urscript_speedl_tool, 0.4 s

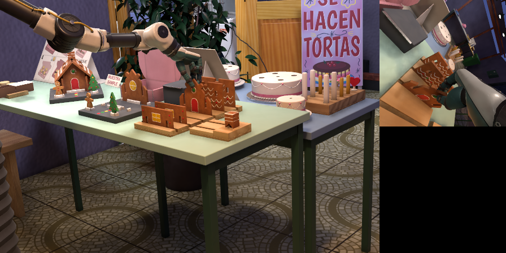R -13 410 1910, 26 94 -21, 69 -3 72, 2, tips 15 38 125, 24 54 126, 8 55 125, -10 42 56, -21 39 53. Base. Camera 536, -2 29 96, 100 7 0

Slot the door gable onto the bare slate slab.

speedl(in_tool([-0.008, -0.001, -0.025, 0.00, 0.00, 0.00]), a=5)
rq_move(255)
set_thumb([0.000, 0.000, 0.000])
set_index([0.000, 0.000, 0.000])
set_middle([0.000, 0.000, 0.000])
set_ring([0.000, 0.000, 0.000])
set_little([0.000, 0.000, 0.000])
set_base([0.000, 0.000, 0.000])
